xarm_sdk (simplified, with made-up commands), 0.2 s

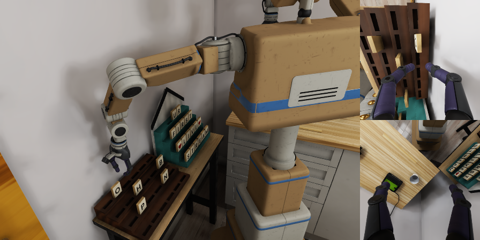R 397 -101 1304, 0 0 -100, 0 100 0, 126, tips 0 -74 146, 0 74 147. L 86 666 963, 10 13 -99, 61 78 16, 23, tips 0 20 146, 0 -19 146. Base. Camera -705 515 1646, 85 -12 -51, -18 -98 -6
right.set_servo_cartesian([396.7, -101.2, 1303.8, -179.9, -0.1, 180.0])
right.set_gripper_position(850)
right.move_thumb(0.0, -74.4, 146.1)
right.move_index(0.0, 73.6, 146.7)
left.set_servo_cartesian([85.7, 665.9, 963.4, 170.8, 0.1, 142.1])
left.set_gripper_position(152)
left.move_thumb(0.0, 19.9, 146.1)
left.move_index(0.0, -19.2, 146.4)
base.move(0.0, 0.0, 0.0)

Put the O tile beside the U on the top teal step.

right.set_servo_cartesian([396.7, -101.2, 1304.0, -179.9, -0.1, 180.0])
left.set_servo_cartesian([62.8, 689.1, 954.4, 171.5, 0.0, 142.2])
left.set_gripper_position(154)
left.move_thumb(0.0, 20.5, 146.0)
left.move_index(0.0, -19.7, 145.8)
